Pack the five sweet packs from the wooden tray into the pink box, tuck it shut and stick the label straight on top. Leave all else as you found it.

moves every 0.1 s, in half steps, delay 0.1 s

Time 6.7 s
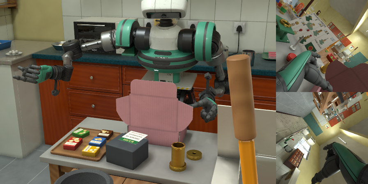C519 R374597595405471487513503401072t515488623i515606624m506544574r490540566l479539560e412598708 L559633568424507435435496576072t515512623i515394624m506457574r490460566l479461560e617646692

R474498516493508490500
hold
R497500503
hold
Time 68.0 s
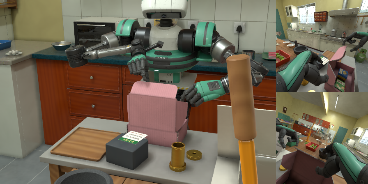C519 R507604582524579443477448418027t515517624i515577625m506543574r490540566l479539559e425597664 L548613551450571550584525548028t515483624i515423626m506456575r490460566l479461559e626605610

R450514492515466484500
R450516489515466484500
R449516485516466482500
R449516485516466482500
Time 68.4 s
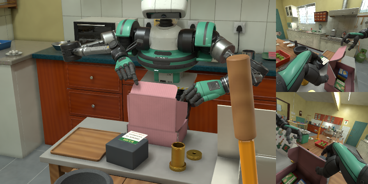C519 R498607582544580460493459409027t515517624i515576626m506543574r490540566l479539559e416594680 L548613551450571550584525548028t515483624i515423626m506456575r490460566l479461559e626605610

R450514483514468483500e493494516
R450514483515468484500e501514501
R450516483515466484500e508526486
R453514483514464483500
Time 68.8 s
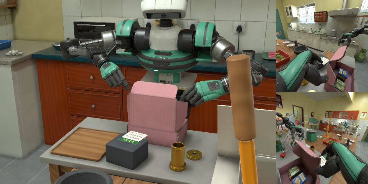C519 R487610579560577481510469405027t515517624i515576626m506543574r490540566l479539559e414592684 L548613551451571550584525548028t515483624i515423626m506456575r490460566l479461559e626606610

R458516486512466484500
R474508492508478488500
R490502499504490496500
R499498501
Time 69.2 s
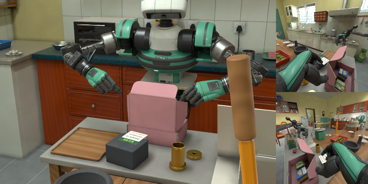C519 R479613577570571501527475407027t515517624i515576626m506543574r490540566l479539559e417598679 L548613551451571550584525548028t515483624i515423626m506456575r490460566l479461559e626606610

hold
hold
hold
hold
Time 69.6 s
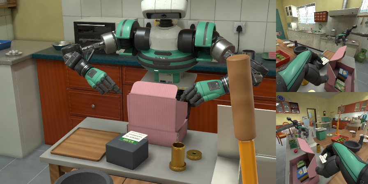C519 R479613577570571503528476407027t515517624i515576626m506543574r490540566l479539559e417598678 L548613551451571550584525548028t515483624i515423626m506456575r490460566l479461559e626606610

R523522499501500499500 L485522513501500499500
R545542498 L467544527
R559540498 L457542534
R559522498499500501500 L456524536499500501500
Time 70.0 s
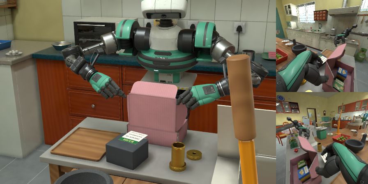C519 R485618577571570503528476407027t515517624i515576626m506543574r490540566l479539559e418600677 L544619554451571551584524548028t515483624i515423626m506456575r490460566l479461559e627608611

R558510505492500503500 L460510540493500504500e515506514
R553504511486500506500 L469506542486500506500
R540506521478500509500e492494514 L485504543478500509500
R529510530469500512500 L499508542469500512500
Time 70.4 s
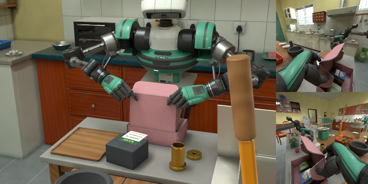C519 R496621577568573499529471409028t514517624i515576626m506543574r490540566l479539559e420601675 L536621562449573546584530546028t515483624i515423626m506456575r490460566l479461559e630610614

R521512536464500513500 L509512541465500514500
R520514538464500513500t501501500m500500501 L511514541465500514500
R517518538464500513500 L513518539465500514500
R515520536465500514500t501502500 L511520538465502514500t501498500
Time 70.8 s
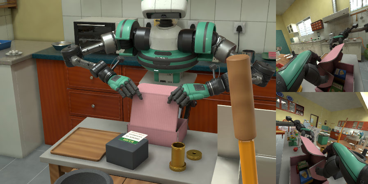C519 R500623584561577480533452419029t515516624i515576626m506543573r490540566l479539559e417601682 L538624570442576528580548537029t515484624i515423626m506457574r490460566l479461559e639611624

R513524534465500514500 L513524534462502514500
R511526532464500513500 L514526532464502515500
R508530532464500513500m500501502 L517530529465500514500e524510550
R504532531462500514500t501502500 L519532526465500514500e517518552
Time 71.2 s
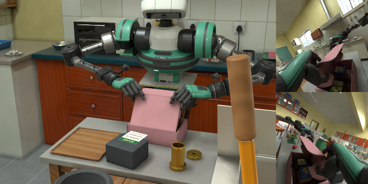C519 R502628590554574460539436433028t515517624i515576626m506543574r490540566l479539559e415602690 L541628576434575508574564521028t515483624i515423626m506456575r490460566l479461559e647611634

R495534531465500514500t501502500 L523534522464500515500i500501500e509532555
R487526529469502512500m499500500 L526532516468502511500e500538552
R478492509489504503500m500499499 L519522504484504496500e503506514
R471450484510510495500t500501500e492480506 L505508491504506481500i501504499
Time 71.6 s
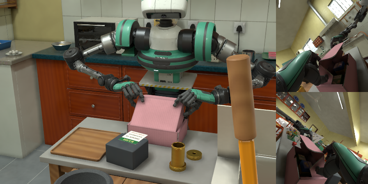C519 R500633596547568444545427449027t516518624i515577626m506544575r490540566l479539559e416609699 L545634579428569491568573505029t515482624i514420626m506456575r490460566l479461559e649617645

R469420469517516494500t500499500 L497504483516506471500t500501500
R476410467514524494500t499499500 L495502482517504470500i501506499
R492420476511530494500 L497502486516504468500
R511438483510534495500 L497500486514506470500
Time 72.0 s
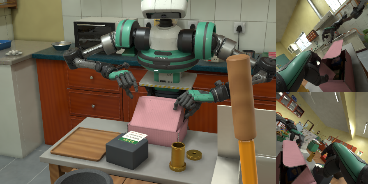C519 R495617590543572445534431437027t515518624i515576626m506543574r490540566l479539559e416608700 L545636577442582501581558508028t515483624i515423625m506456575r490460566l479461559e649609637

R537470493510536495500 L495500485514506470500
R561500502510538495500 L492502482516504468500
R574514506510538495500 L491504483516504468500i500504500
R580514509510536495500 L490502485516506471500i500504501
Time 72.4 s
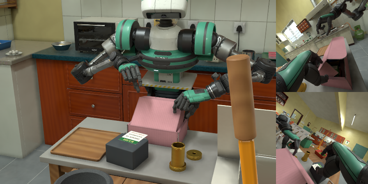C519 R505613589529575440511435424027t515518624i515576626m506543574r490540566l479539559e432632688 L544636573464592514593534510027t515483624i515424625m506456575r490460566l479461559e642609626

R580516511510536495500 L490502485514506470500
R578518510510536495500 L490502485514506470500
R577518509510536495500e614538442 L490504485514506470500
R578516510511534497500e604516438 L490504485514506470500i501502500
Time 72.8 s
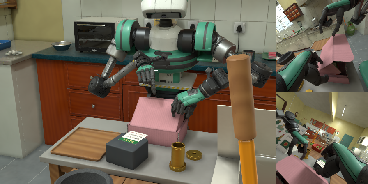C519 R519617591519577440491440420027t515518624i515576626m506543574r490540566l479539559e450642679 L543637571483596524598516509027t515483624i515425626m506456575r490460566l479461559e634610618

R577514509511534497500e603506443 L490504485514504470500
R570514507510532495500e600502454 L490504485513504474500i500501499
R547508505506520497500e567500475 L493504490508504483500
R519504504503508500500 L497502497503502491500i500499500
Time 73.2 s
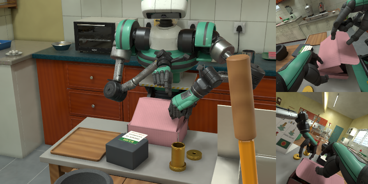C519 R533620592508581442470446421027t515518624i515576626m506543574r490540566l479539559e471645668 L542637568502594534600495506026t515483624i516426625m506456575r490460566l479461559e623609609

R501500501 Li500499500
L499500501500500500500i500499500
Li500498500
hold
R500502500
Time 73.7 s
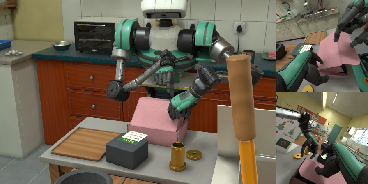C519 R534620592506581442469447421027t515518624i515576626m506543574r490540566l479539559e475645667 L542637568504594535600493506027t515483624i515426625m506456575r490460566l479461559e621608608

R501516501497500500500 Li500498501
R503530503493500502500 Li499498501
R501534501483500506500 Li499498500
R500530500475500509500
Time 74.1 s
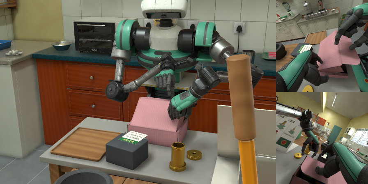C519 R535625593505578438470442424027t515518624i515576626m506543574r490540566l479539559e472646670 L542637568504594534600493506028t515483624i515424626m506456575r490460566l479461559e621608608

R500526497469500512500
R498524496468500514500t500499500e464496510
R497520492466500513500 L500500500
R495518490466500513500 L500502500i501501500
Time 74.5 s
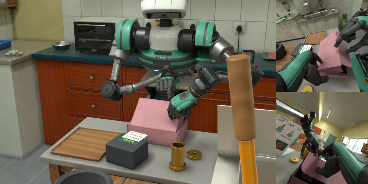C519 R534629592499565424475426437027t515518624i515576626m506543574r490540566l479539559e467646672 L542637568504594534600493506028t515483624i514423625m506456575r490460566l479461559e621608608

R495514485469500512500
R494512480471500511500 L501502501
R494508483479500508500
hold
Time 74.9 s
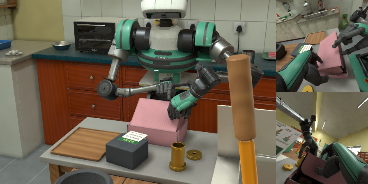C519 R533630589495547412482413454028t515516624i515576626m506543574r490540566l479539559e462645673 L542638568504594534600493506028t515483624i515422625m506456575r490460566l479461559e621608608

Li501502500
hold
Li501503500
hold
R498502496
R500508500496500502500 L502508504
R502518504 L502512507i501503501
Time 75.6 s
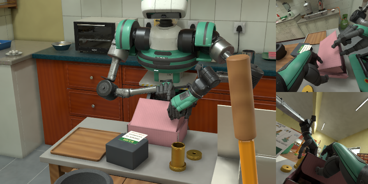C519 R533631589495546411483412456028t515517624i515576626m506543574r490540566l479539559e461645673 L542638568504594534600494506028t515483624i515423625m506456575r490460566l479461559e621608608

R502526504t500502501 L503514508i501503501
R502528504497502500500 L503516508
R502528507t500503500e500502503 L503516508i501503500
R502524507500500500500 L504516507
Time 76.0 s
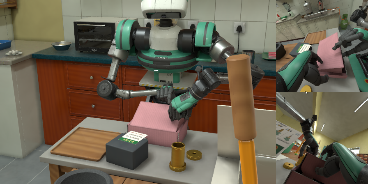C519 R534637591494544410483411458029t515516625i515576626m506543574r490540566l479539559e461646675 L542640569504594534600494506028t515483624i515424626m506456575r490460566l479461559e622609609

R500504514508500497500t500503500 L504518507
R497482521518500492500t500504500 L503522508
R486462512527502489500 L503526508i500503499
R477458498531502488500t500502499 L503526506
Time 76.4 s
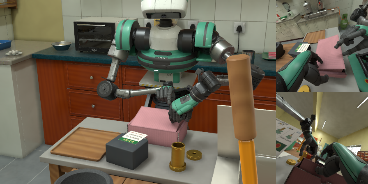C519 R533635594496554416479417448026t515519625i515576626m506543574r490540566l479539559e461646677 L542643570503594534600494506028t515483624i515424626m506456575r490460566l479461559e623610610

R483470495521500492500t500499500 L503524503
Rt500498500 L501522501
L501516501
R501500499500500500500
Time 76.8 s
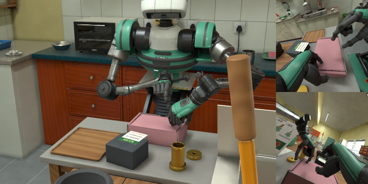C519 R531632594498562421476423440027t515518625i515576626m506543574r490540566l479539559e461646676 L542646570503594534600495506027t515483624i516425625m506456575r490460566l479461559e623611611

L504514501
hold
Li499500500
hold
Li499500501
Li499500501
hold
R500500497 Li499499501
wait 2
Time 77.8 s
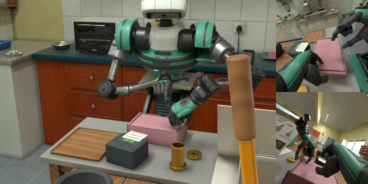C519 R531632593498562421476423440027t515517625i515576626m506543574r490540566l479539559e461646676 L542645570503594534600495506027t515483624i515425626m506456575r490460566l479461559e623611611

Li499498500
hold
R486502476504502498500e495494490 L504498498501502496500t500495500i500506500
R461504439514508494500e492488479 L506466497500506497500i500505500
R439506410521512492500e493482472 L508446491497512500500t500495500i500506500
R434506403522512491500e496480469 L515446487495522506500t499500500m500500499
